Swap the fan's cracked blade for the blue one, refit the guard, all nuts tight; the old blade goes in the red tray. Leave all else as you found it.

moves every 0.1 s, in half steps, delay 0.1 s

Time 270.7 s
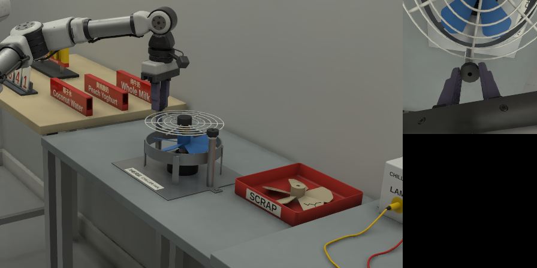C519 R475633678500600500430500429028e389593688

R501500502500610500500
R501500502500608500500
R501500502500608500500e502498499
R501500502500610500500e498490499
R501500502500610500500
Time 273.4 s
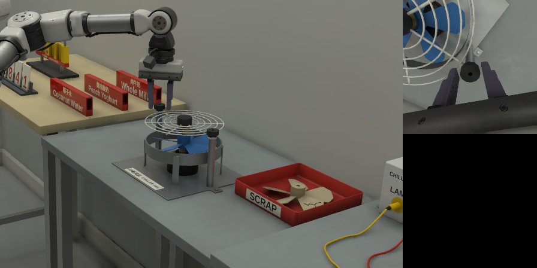C519 R475633678500600500401500488037e387586686

R500500500500390500500e498484494
R500500500500390500500e499496498
R500500500500390500500
R500500500500392500500e500502500
R500500500500392500500
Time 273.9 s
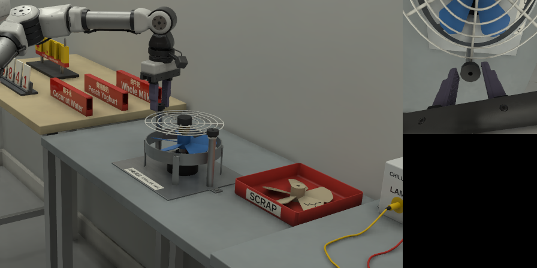C519 R475633678500600500459500409037e387583685

R500500500500390500500e499496498
R500500500500390500500e501508504
R500500500500392500500
R500500500500392500500e500500500
R500500500500390500500e501504502
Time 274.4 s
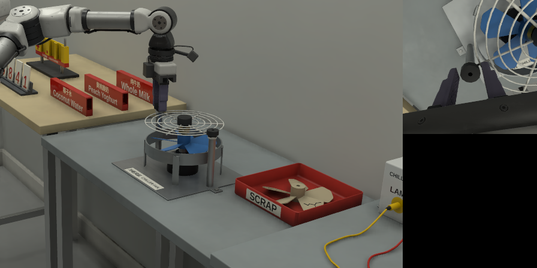C519 R475633678500600500557500418037e387583685

R500500500500390500500e500500500
R500500500500390500500e501506502
R500500500500390500500
R500502500500390500500e500500500
R500500500502392499500e501504502
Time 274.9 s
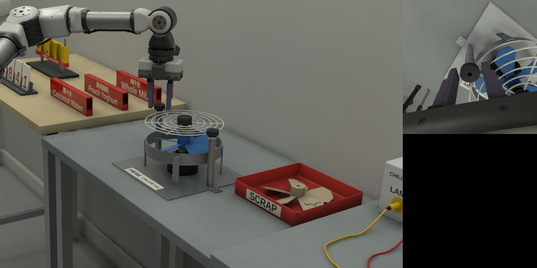C519 R475633678500600500600500507037e387583685

R500500500500392500500
R500500500500390500500
R500498500500398500500
R500498500500436500500
hold
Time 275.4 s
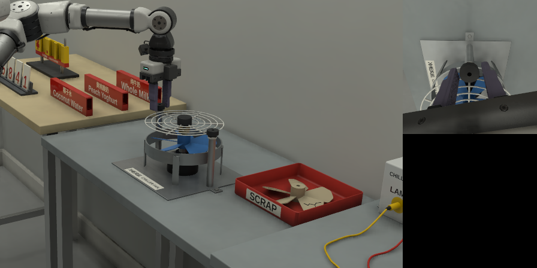C519 R475633678500600500552500585037e386579683

hold
R500500500500500500481
hold
hold
hold
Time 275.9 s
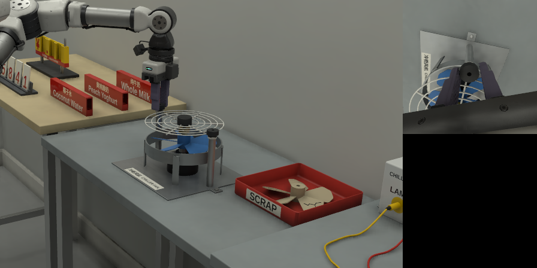C519 R475633678500600500548500588028e386578683

hold
hold
R501500502500506500500
R501502502500542500500
R501502502500582500500
R501502502500600500500e504534514
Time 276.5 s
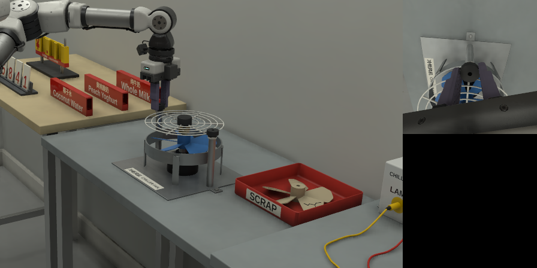C519 R475633678500600500572500569028e386581684

R501502502500604500500
R500502500500604500500
R500502500500604500500
R500502500500604500500
R500502500500602500500
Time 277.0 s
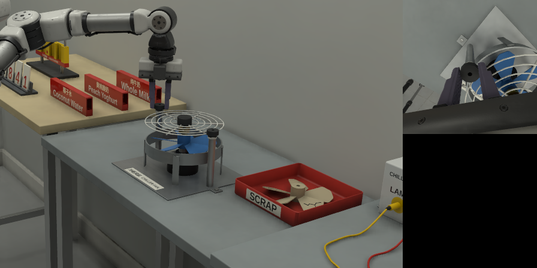C519 R475633678500600500598500479027e388588687

R500502500500602500500
R500502500500604500500
R500502500500604500500
R500502500500602500500
R500502500500602500500e498500501
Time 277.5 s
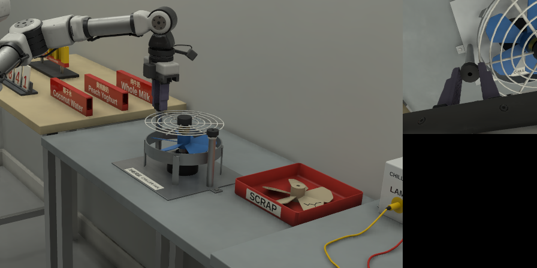C519 R475633678500600500538500408027e389593688

R500502500500604500500
R498502501500604500500
R498502501500602500500e501508502
R498502501500602500500e498490499
R501502502501602502500
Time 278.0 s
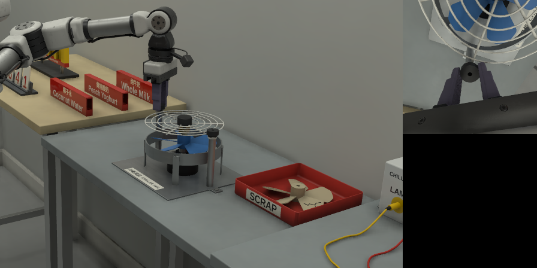C519 R475633678501600500438501422027e388593688

R501502502501602502500
R501502502500604500500e502506501
R501502502500604500500e497486497
R501502502500602500500
R501502502500602500500
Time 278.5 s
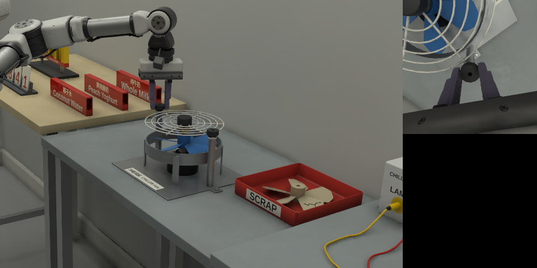C519 R475633678500600500400500497027e388593688

R501502502500600500500
R501502502500588500500e499490498
R501502502500572500500
R501502502500556500500
R501502502500542500500
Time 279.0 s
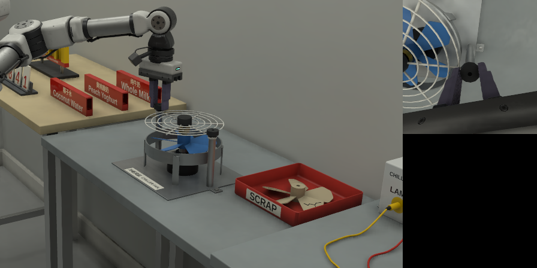C519 R475633678500600499426501567027e388593688

R501502502500524500500
hold
hold
R501502502502504499519
hold
hold
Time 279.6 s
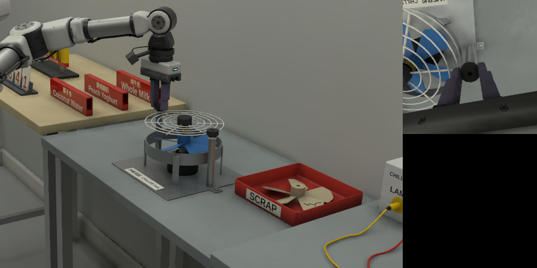C519 R475633678500600500430501572027e389594688

hold
hold
hold
R499496498
R500478500
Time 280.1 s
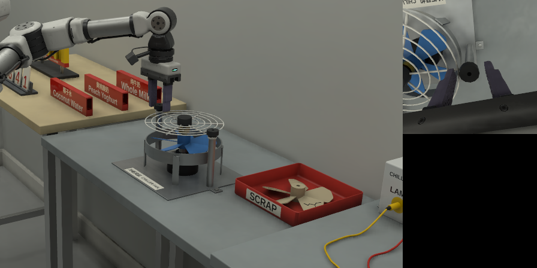C519 R475633678501600500431500573046e388594688

R498454499503500497506
R487434491509500487500
R474424480513500478512
R459424472516500475500
R447430465518500474506
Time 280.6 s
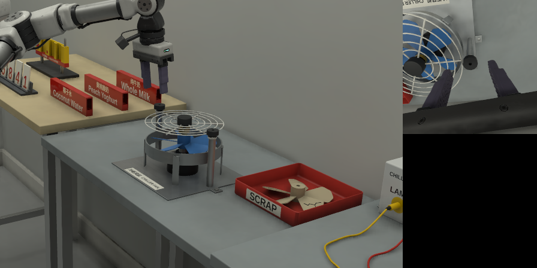C519 R468614673516598511432503573063e379586688

R442438462518500474500
R442446462516500475503
R449458466513500480500
R462470473508500485500
R479486485504500493500
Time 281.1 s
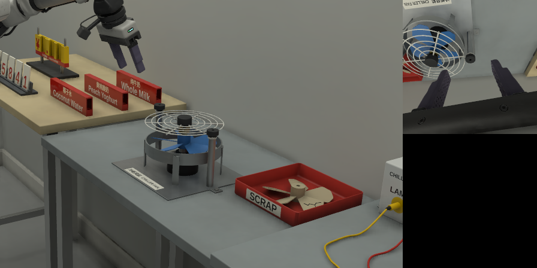C519 R455602665535591524432506573066e360581686

hold
R500500500
hold
hold
hold
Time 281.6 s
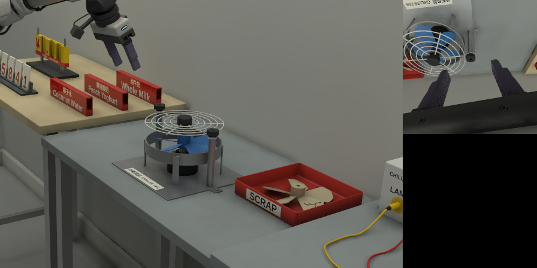C519 R455602664534591524432506573066e360581686

hold
hold
hold
hold
hold
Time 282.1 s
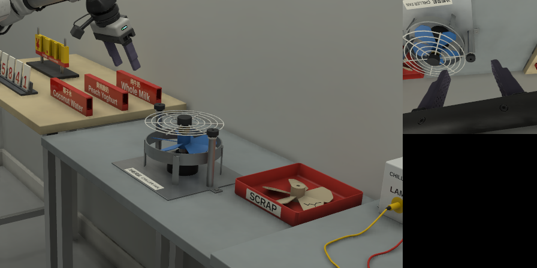C519 R455602664534591524432506573066e360581686

done
